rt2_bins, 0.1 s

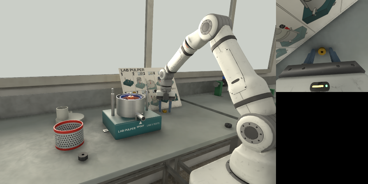R 587 -27 15, 0 0 -100, -55 -84 0, 48. Camera -162 568 332, 86 -46 -21, -47 -88 2

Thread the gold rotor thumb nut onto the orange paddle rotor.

0 128 128 128 128 128 128 205
